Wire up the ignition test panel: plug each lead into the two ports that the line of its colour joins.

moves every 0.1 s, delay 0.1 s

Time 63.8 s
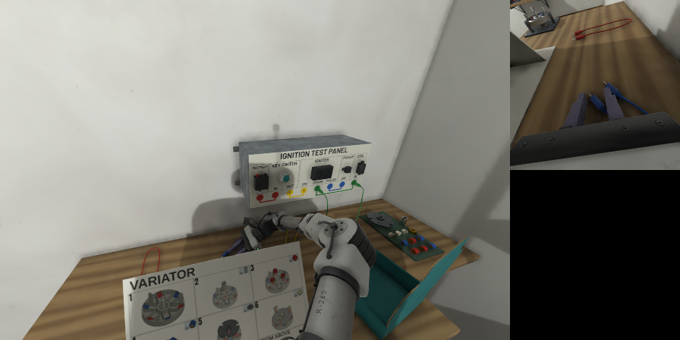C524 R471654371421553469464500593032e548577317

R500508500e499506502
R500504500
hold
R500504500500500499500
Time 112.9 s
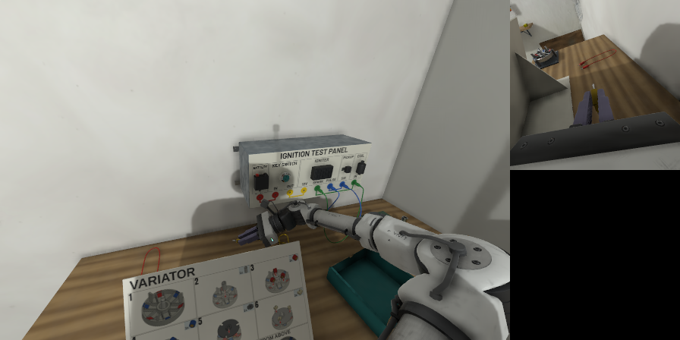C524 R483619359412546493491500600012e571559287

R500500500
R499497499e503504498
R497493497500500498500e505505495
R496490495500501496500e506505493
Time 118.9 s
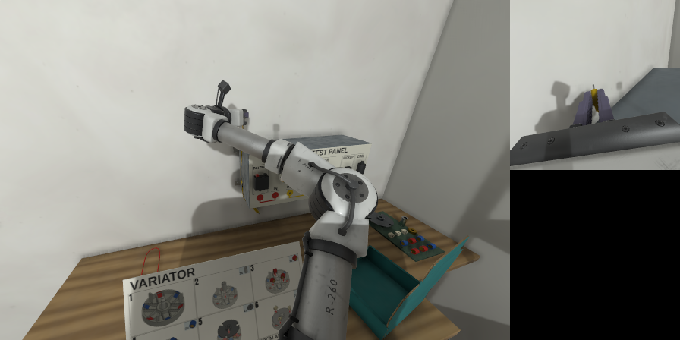C524 R492518412544506589590500456012e538544310

R556495515492502504500
R557497515493501503500
R558498514495501503500
R557499512
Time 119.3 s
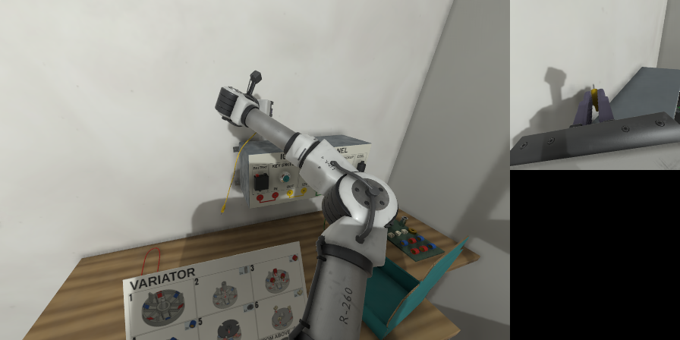C524 R512516417547517587588500453012e542544308

R558500512499499501500
R558502512
R558502511500499499500
R558502511501499499500
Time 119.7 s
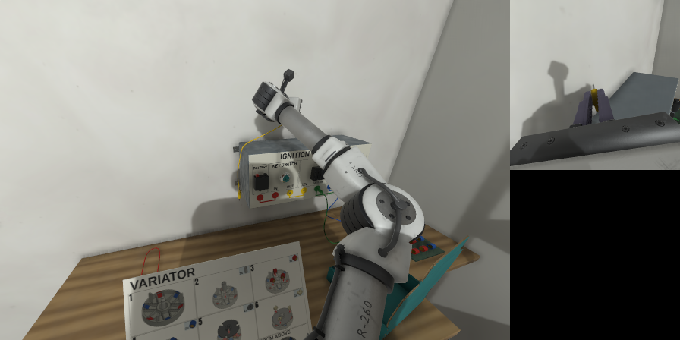C524 R536516423546520587588500453012e550548304

R558502511
R558503511501499500500
R558503511
R558503511501499499500
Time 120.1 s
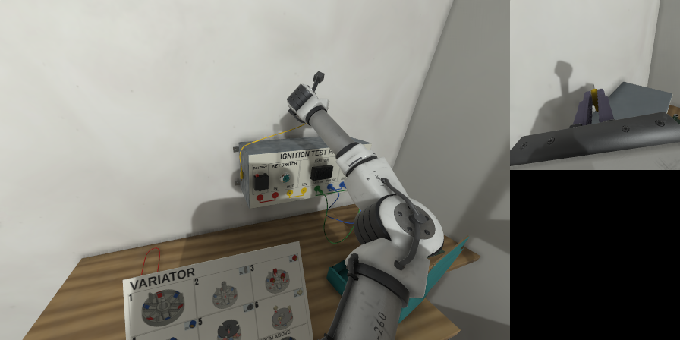C524 R562517428545519587589500454012e556553302

R557502511501498499500
R556503510
R553503507500498500500
R541504497499497500500
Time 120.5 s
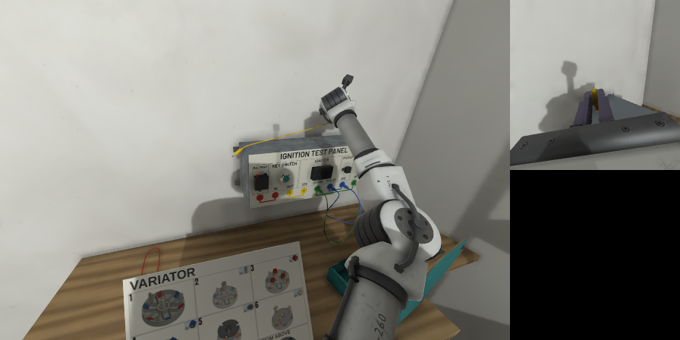C524 R583518432543518588590500456012e556554303

R527506485498495500500
R508508469496492501500
R494511456494489502500
R484512448493487502500
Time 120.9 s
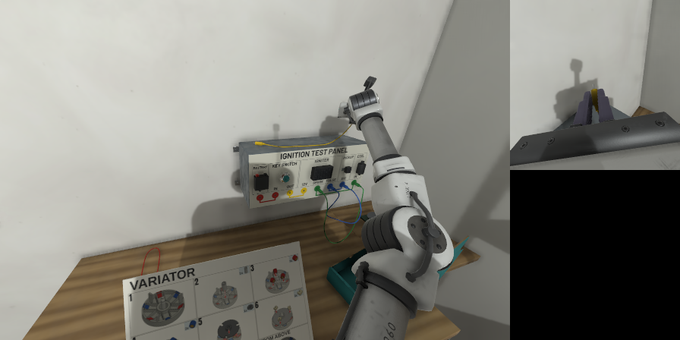C524 R595521425535521591593499464012e566558293

R480514445492487502500
R479514444492487502500e529511452
R479514444492487502500e524508452
R479513446492487503500e519509455
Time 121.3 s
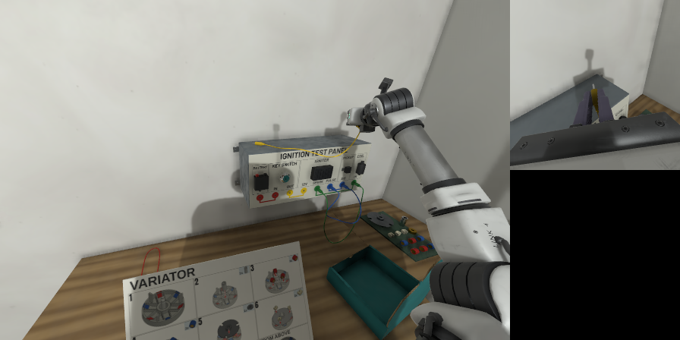C524 R589525405521530593598498479012e577563278

R480512450493488503500e514509464
R485510462494491502500e509510474
R490507474496494501500
R494503488
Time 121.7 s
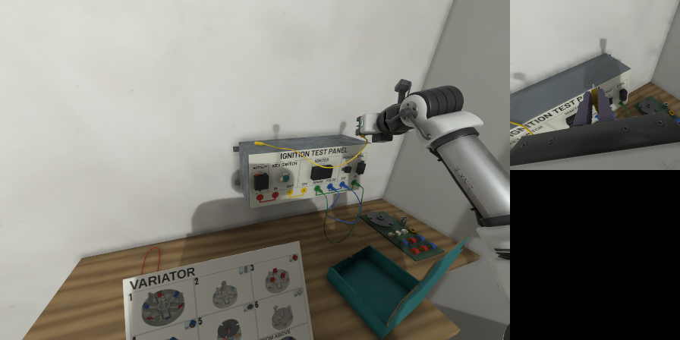C524 R582529385506538592600500494012e583567263

R498502496
R499501500499499500500
hold
hold
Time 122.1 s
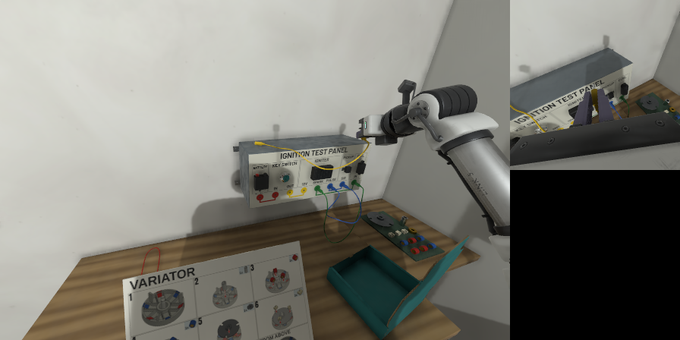C524 R580530382503540591600500497012e584567261

hold
R496506501499499500500
R486523504497496500500e502502494
R473547506494492500500e504505487
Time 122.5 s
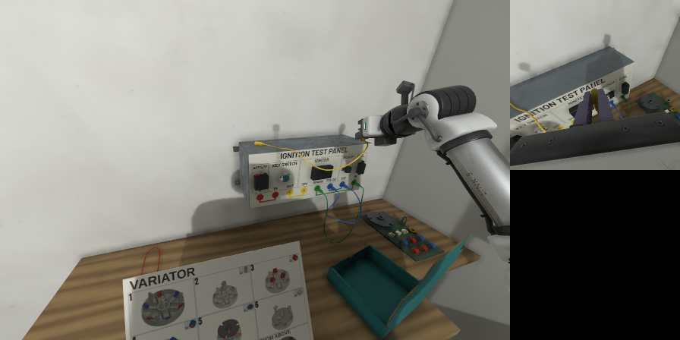C524 R578534382501542591600500499012e584568260

R463570505491488500500e505507481
R457587499489485499500e505509478
R457593491489485499500e504507476
R461586485489486499500e503504477
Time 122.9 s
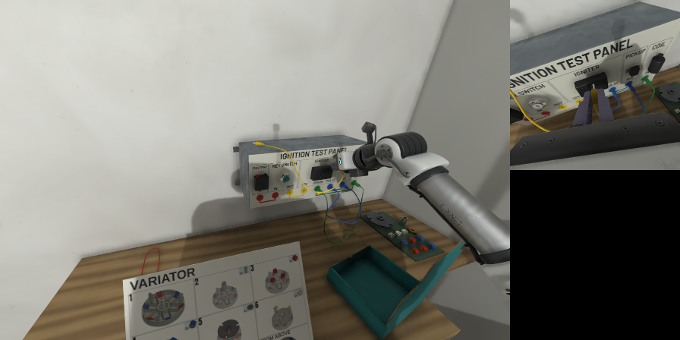C524 R564562383487552584599499515012e585570254

R469569483491489499500e502502481
R480545486494493499500e501500487
R491521492e500499494
R498505498
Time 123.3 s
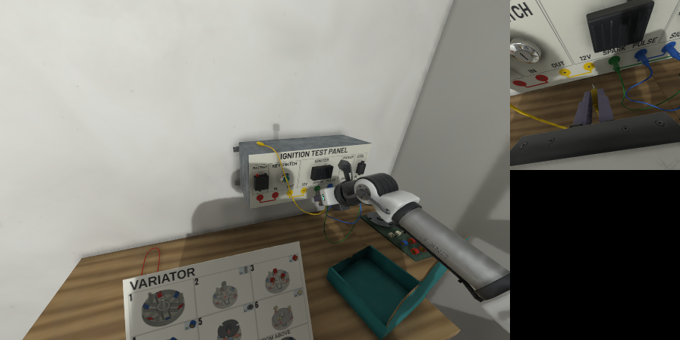C524 R552587377478561576596500528012e586572246

hold
hold
hold
R499500503
R498501507
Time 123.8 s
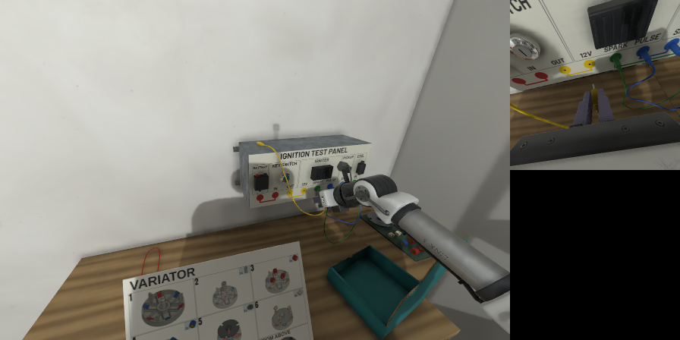C524 R552587377478561576596500528012e586571246

R496502513
R494503517
R493503520
R494503520
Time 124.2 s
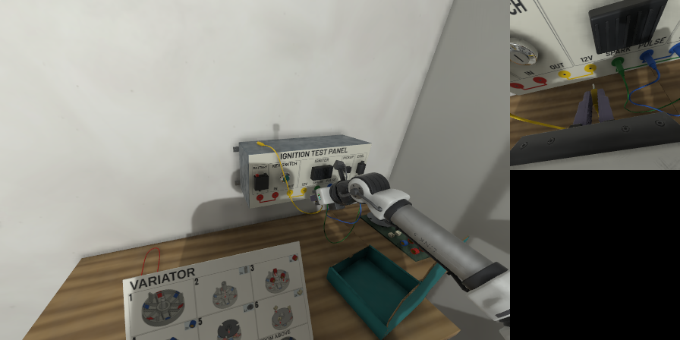C524 R551588381477561576596500528012e586571251

R495503515
R497502510
hold
R499500502500499499500
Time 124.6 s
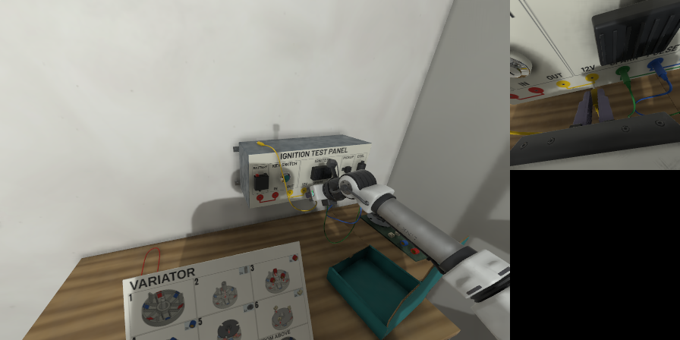C524 R549589388478561576596500528012e585570257

R500500500
R500500500500500500500
hold
hold
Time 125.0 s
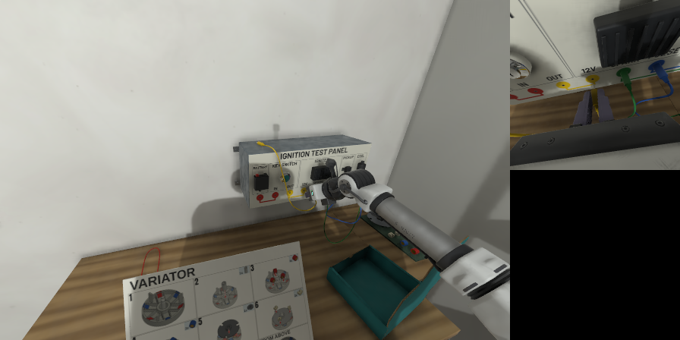C524 R548589388477561576596500529012e585570258

R500500501
R499500503
R499500505
R499500506
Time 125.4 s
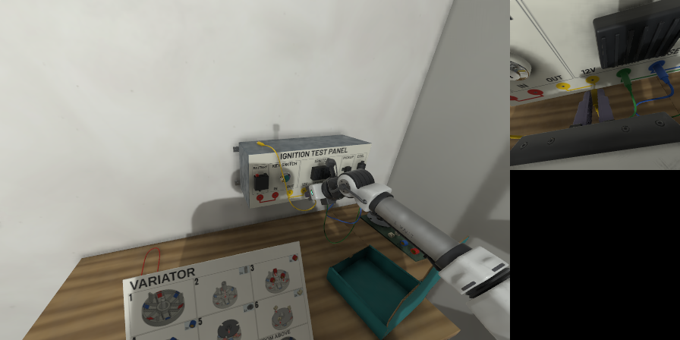C524 R548589389477561576596500528012e585570258

R498500506
R498500506
R498500506
R498500506
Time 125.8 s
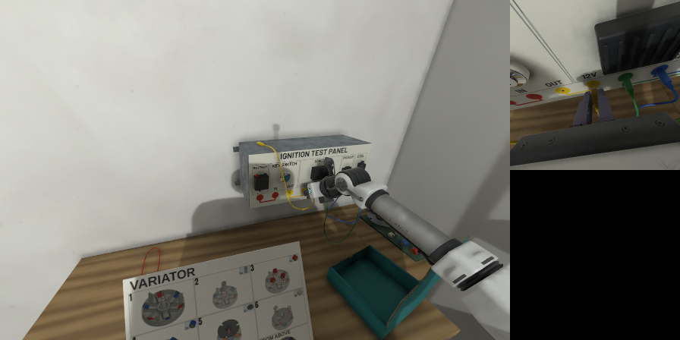C524 R548589391478561576596500529012e584570261

hold
R499500503
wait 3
R499500506
R498500510
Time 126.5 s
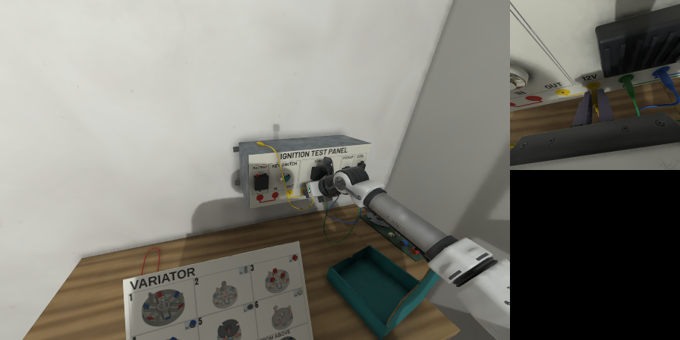C524 R547590393477562575596500529012e584570263

R497500512
R497499511
R497500513
R497500514
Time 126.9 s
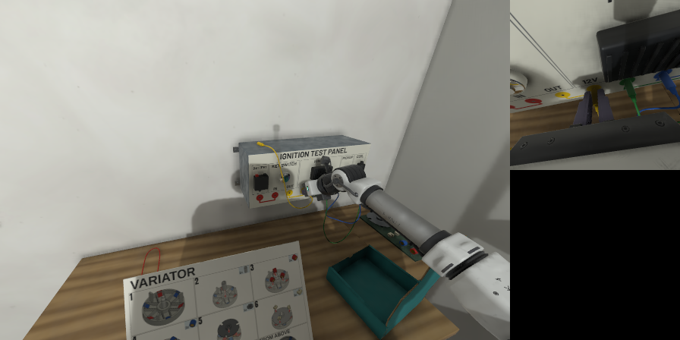C524 R547590395477563574596500529012e583569266

R497500513
hold
hold
R499500507
R500500503
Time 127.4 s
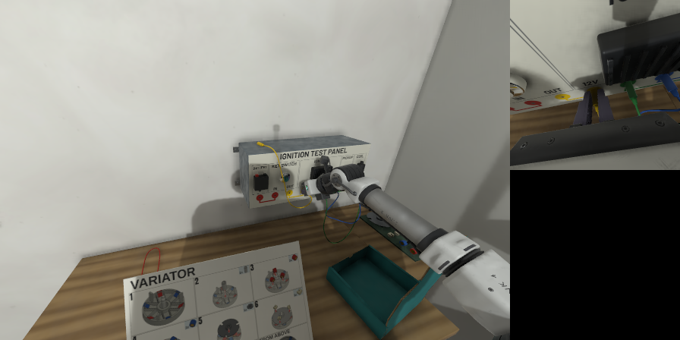C524 R546590395477563574596500529012e583570266

R500500500
R501499498
hold
R501499498
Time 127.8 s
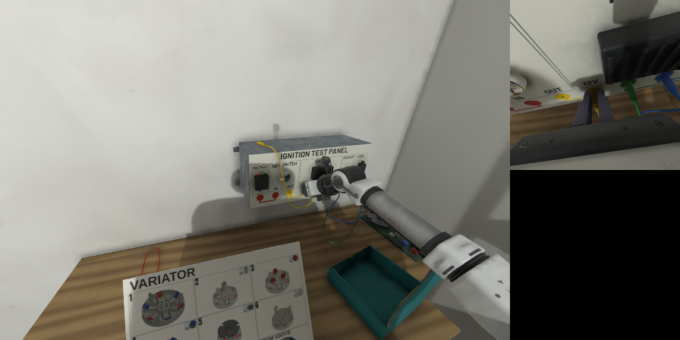C524 R547590394478561576596500528012e584570263

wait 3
R500499500
R500499502500500500513
hold
R500499502
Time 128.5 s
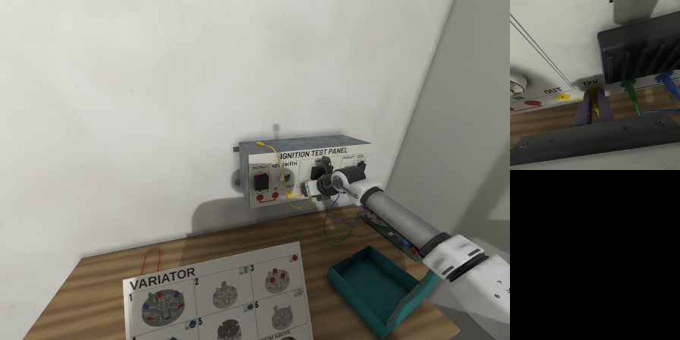C524 R546590395477561576596500529012e583570264

hold
hold
hold
R500500499
R501497494
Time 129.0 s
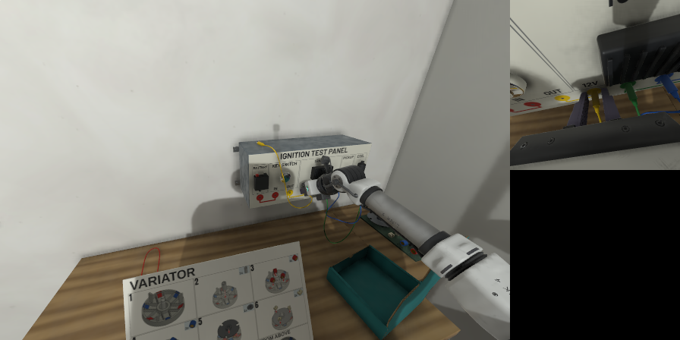C524 R547589395477561576596500529025e583570264

R503493487
R503487477500501500500
R502482470500502500500
R496475467500503500500
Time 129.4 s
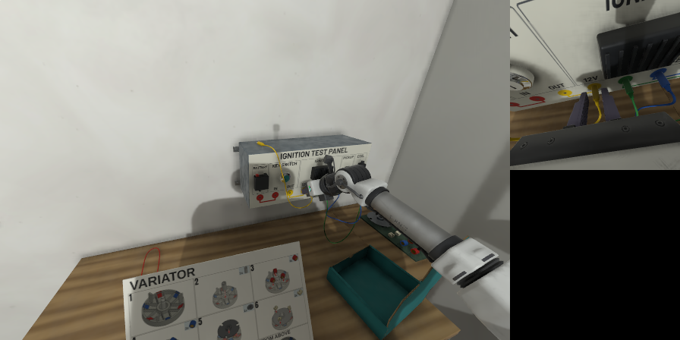C524 R547587390478561576596500528025e584569260

R490470470500503500504
R484464479501501501500
R482459490502498501509
R481454501504495502500
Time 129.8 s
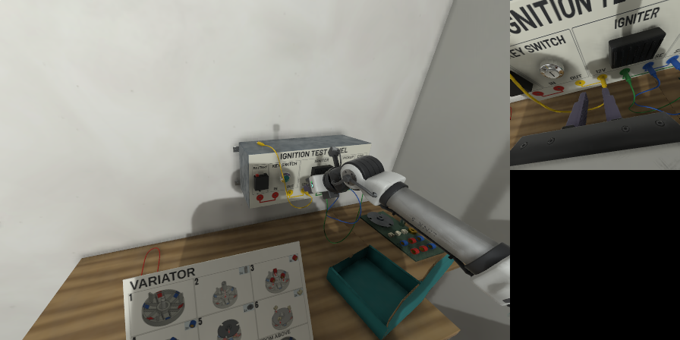C524 R544575378480561577597500525029e584562250

R481451509505492502504
R480449513506491502500
R480449514507491502504
R478451515506490502500
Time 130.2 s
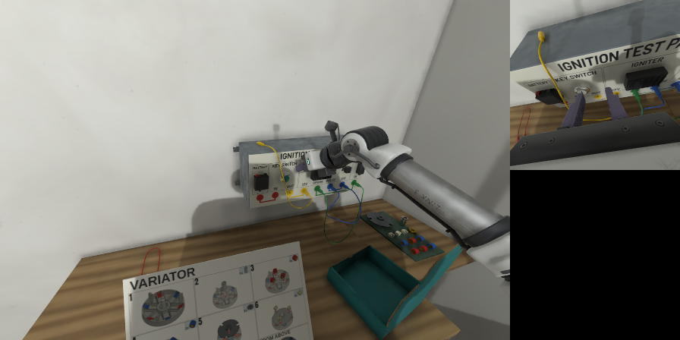C524 R535552381470554579594500535042e581557258

R477456516505489502500
R473463520503487501500
R471471523501486500500
R466480526498485498500
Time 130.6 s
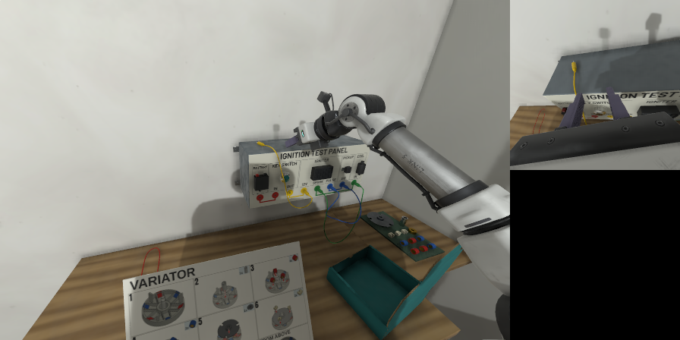C524 R525535388456549575586500550042e575554274

R464487527496484497503
R463493528496485496500
R466499527496486497500
R472508523497490498500
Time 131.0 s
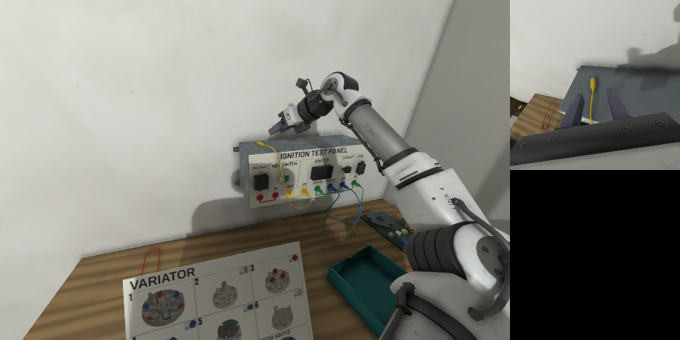C524 R511530399443555562573499568042e562551294

R479515518498494498503
R487516513499497499500
R492512507
R497507503
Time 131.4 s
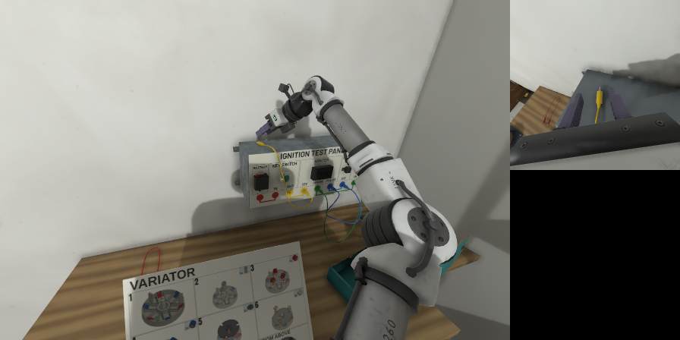C524 R503535405440558555567500574045e557552300

hold
hold
R500500500
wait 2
R500503502500504500479
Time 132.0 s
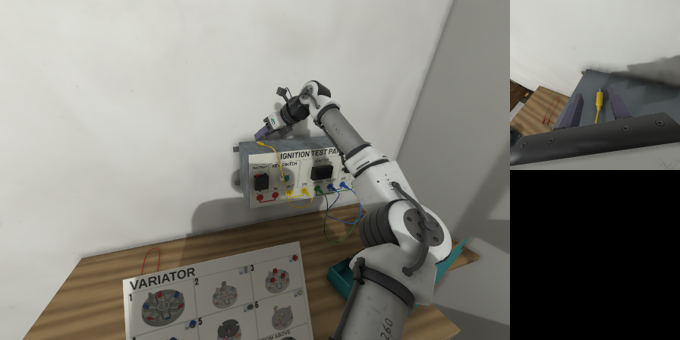C524 R502537406439557555567500574045e557553301

R500507503500507500500
R499512504500510500500
R499514504500510500500
R499513503500507500500
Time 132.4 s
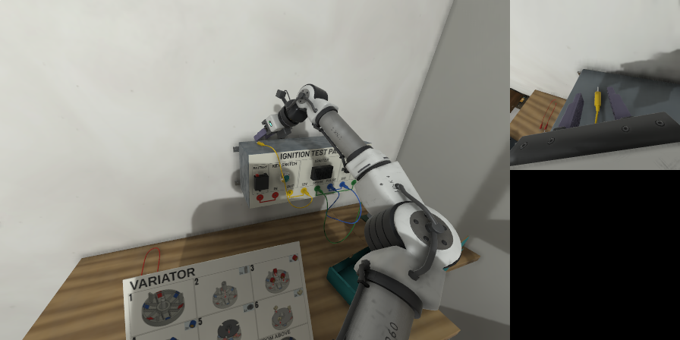C524 R502540407445557561575500567031e560553298

R500511501500503500500
R500509501
R500506500
R500503500
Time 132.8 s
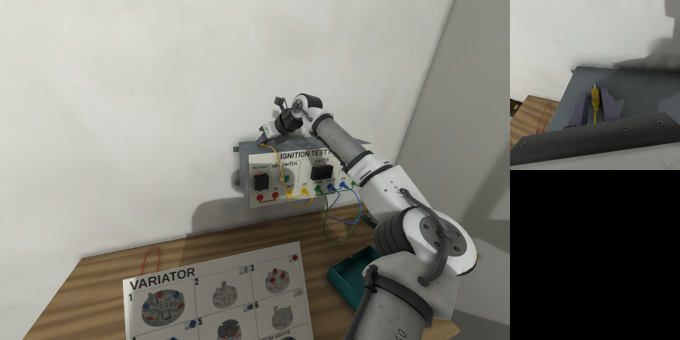C524 R502544408448557563577500563024e561554297

R500503500
hold
R500503500500500499477
hold
hold
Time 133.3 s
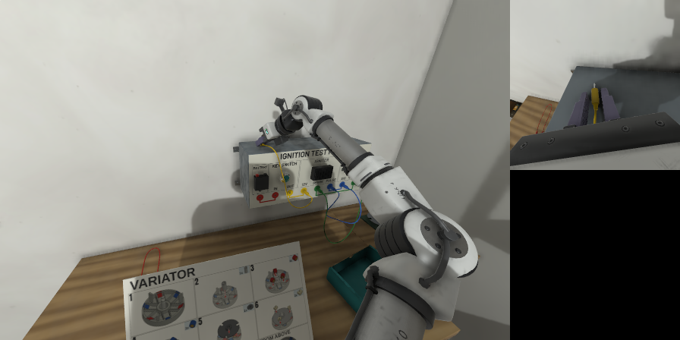C524 R502544408448556564578500563023e562554296

hold
hold
hold
hold
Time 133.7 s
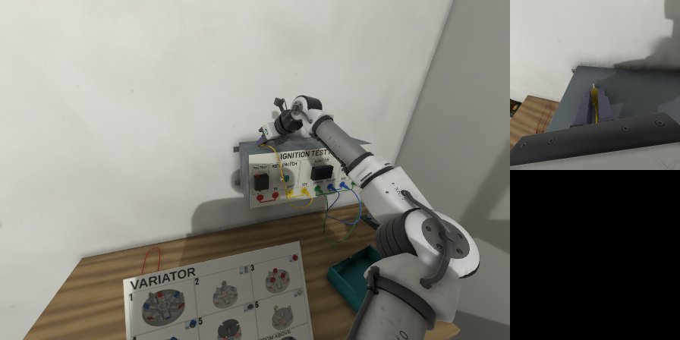C524 R501544408448557564577500563011e562554297

hold
R502497498
R504491494
R507483484500501501500
R511479475502503502500
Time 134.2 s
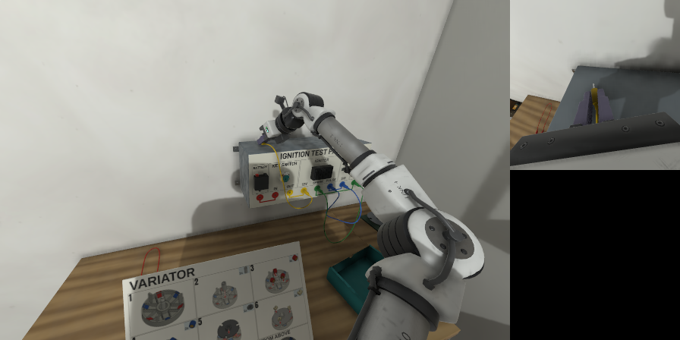C524 R502542406448557564578500563011e562553295

R518483465504504503500
R523491459505505503500
R527500456506506504500
R527506456506506504500
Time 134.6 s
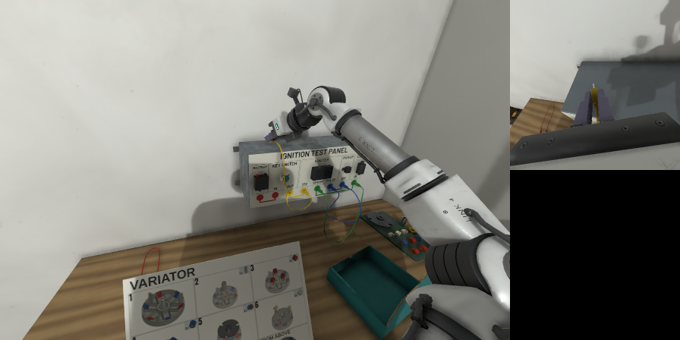C524 R512537389451550572582499557011e574554277

R527515459505506504500
R526523462503505503500
R525532467502504502500
R524539473501504501500
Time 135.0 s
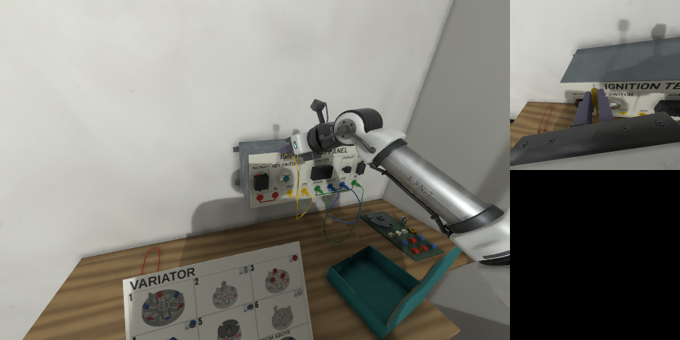C524 R521543375455544578586500551011e582561261

R523545481498505500500
R522549487496506498500
R520552495494508497500
R519553502493510497500
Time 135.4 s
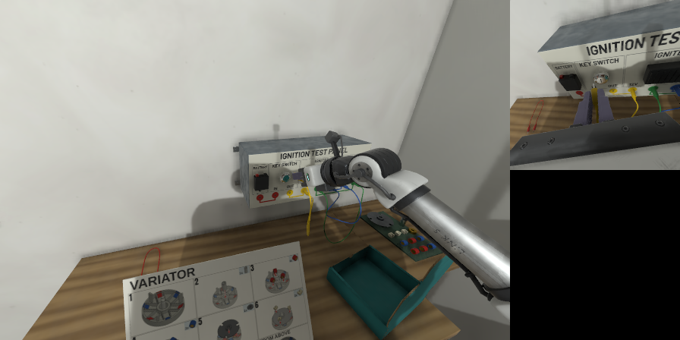C524 R530562368461546580590500544011e586571246

R516550508493511497500
R512544512494510497500e498489501
R505535517495507498500e498490511
R500526521497504499500e498493519
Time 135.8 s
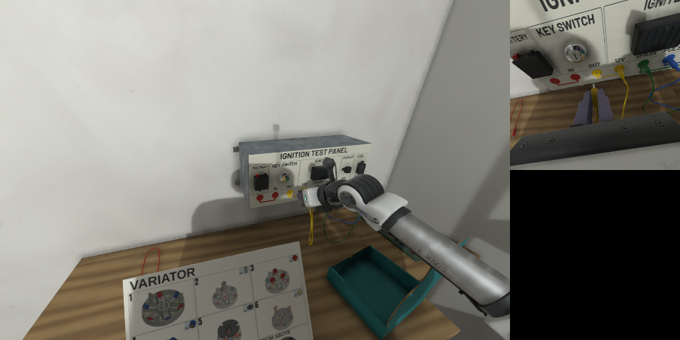C524 R536583372475555579595500530011e586569244

R497518523498502499500
R495512523
R495508518
R496505513
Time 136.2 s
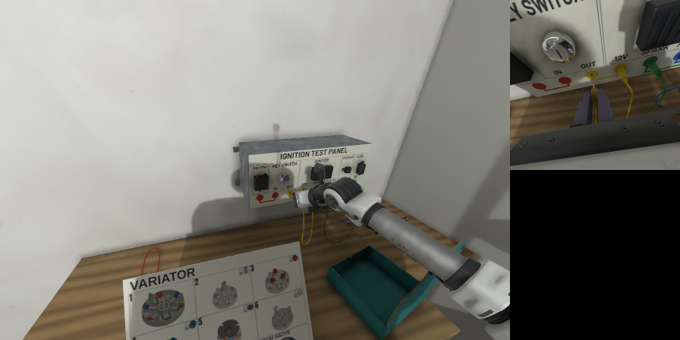C524 R535589381476557579596500529011e585568251

hold
R499500502
hold
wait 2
R500500502
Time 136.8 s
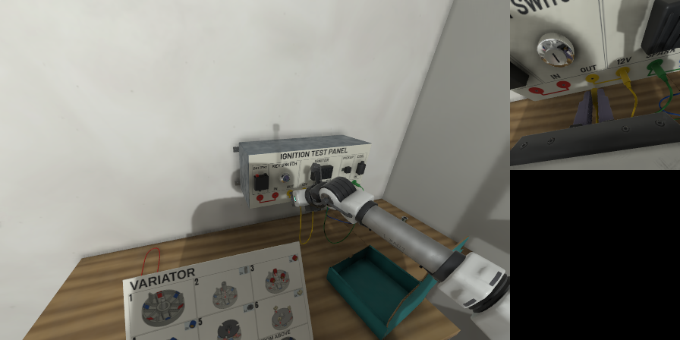C524 R534590383477557579596500529011e585568255

R499500503
R498500505
R498500506
R498500506
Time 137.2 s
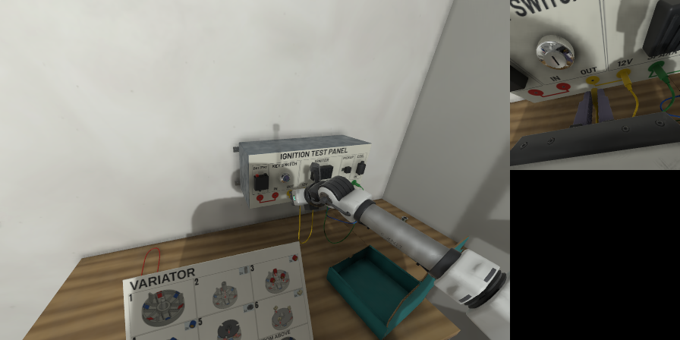C524 R533590385477557579596500529011e585568257

R498500506
R498500506
R498500506
R499500504
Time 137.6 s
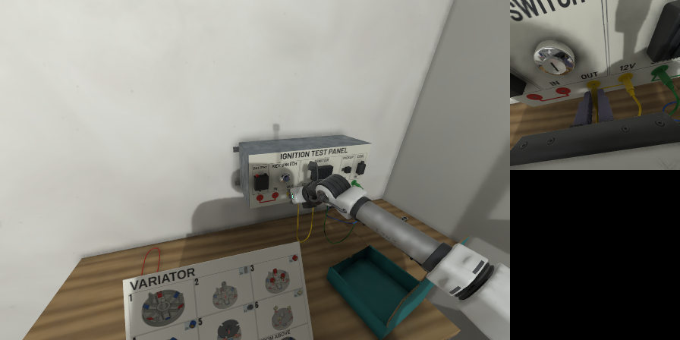C524 R532590387477557579596500529011e584568259

hold
R500500502
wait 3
R499500505
R498500508
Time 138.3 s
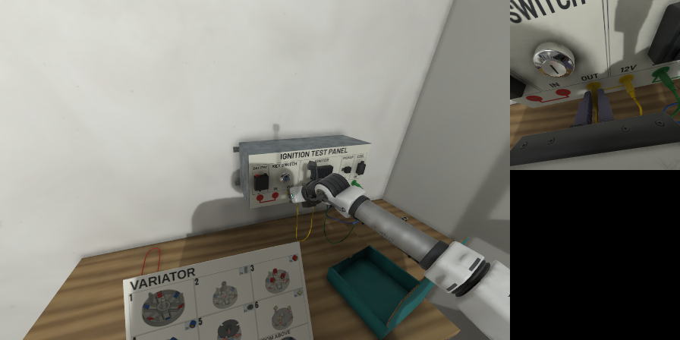C524 R532590388476557579596500529011e584568260

R498500510
R498500510
R498500511
R498500511
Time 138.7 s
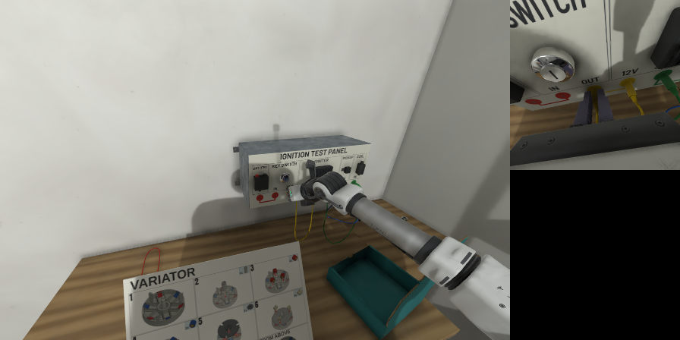C524 R532590390476558578596500529011e583568263

hold
hold
hold
R499500507
R500500503
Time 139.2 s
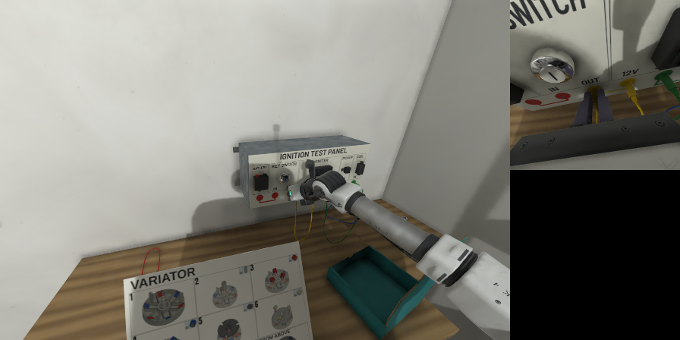C524 R531590390476559578596500529011e583568264

R501500500
R501500498
R501500497
hold
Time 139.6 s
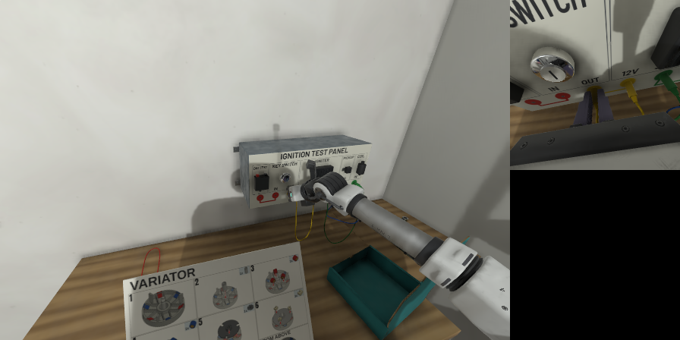C524 R532590389476557579596500529011e584568261

hold
R501499498500500500500
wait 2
R501499499
R500499501500500500514
R500499502
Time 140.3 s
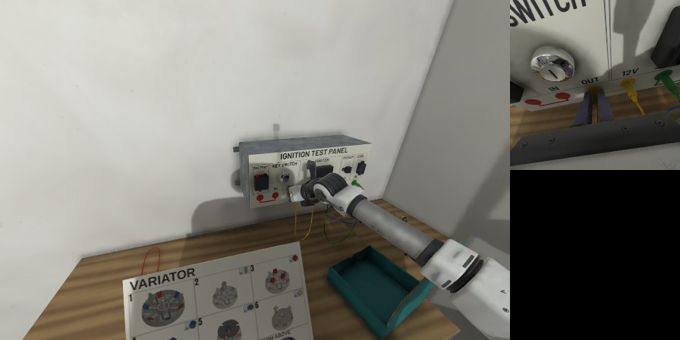C524 R532590389476556579596500529011e584568261

hold
hold
hold
hold
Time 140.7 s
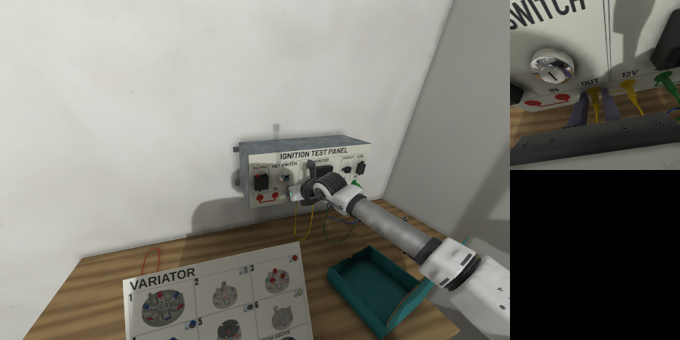C524 R532590390476556579596500529025e584568262

R500500499
R501498495
R502494489
R501489480499499499500
R496487473499496499503
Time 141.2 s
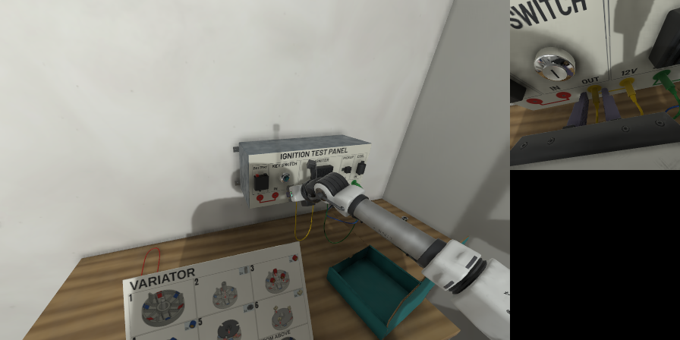C524 R532589388476556579596500529025e584568260

R485487472498493499500
R473489475497489498506
R461490478496486497500
R455491479495484496505
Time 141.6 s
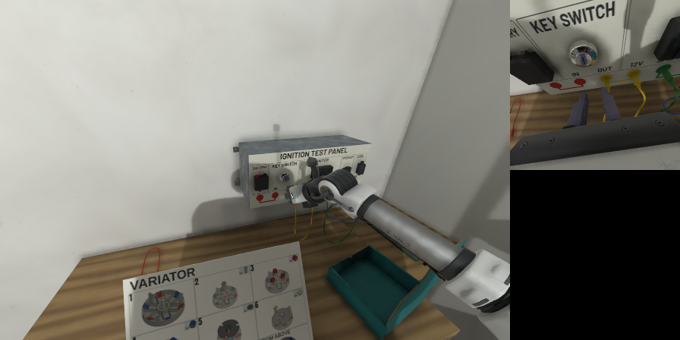C524 R525583376469559574592498540031e584566254

R452492479494483496500
R453493480494483496503
R452493480495483497500
R452492479495483497503
